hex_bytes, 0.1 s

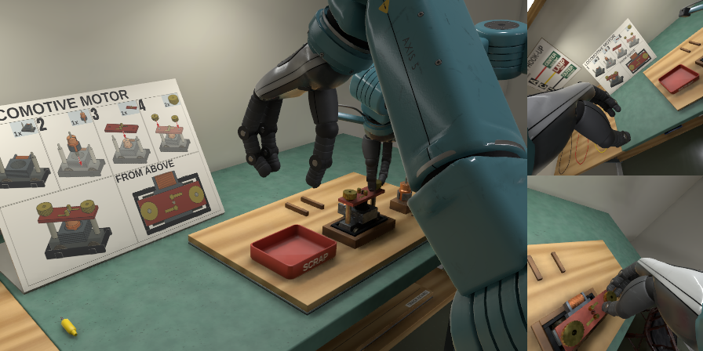R 214 359 913, 0 100 0, 44 0 90, 20, tips 15 29 125, 24 63 126, 6 63 126. L 31 190 516, 0 100 0, 79 0 -61, 42, tips 15 -19 125, 23 -75 126, 6 -76 126. Base. Camera 472, 0 36 93, 100 -1 0

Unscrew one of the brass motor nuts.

800800800800800800FD48148927A57F37B67DD7FA7B67D7800800800800800800901800800800800800800800800800800800800
